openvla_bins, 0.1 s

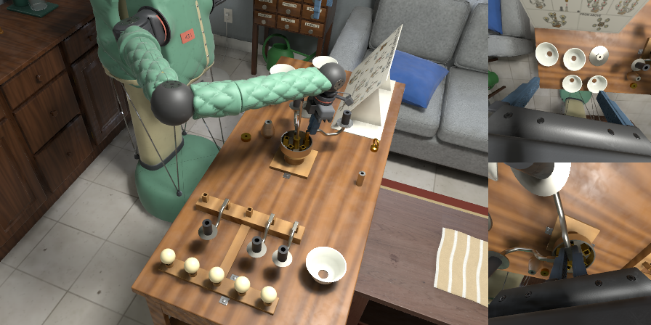R 231 -113 1452, -17 71 68, 25 70 -67, 11. L 297 -577 1609, -1 70 72, -52 61 -60, 110. Camera 1101, 1 -70 -72

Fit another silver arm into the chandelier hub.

128 129 129 128 128 128 0 128 128 128 128 128 128 255
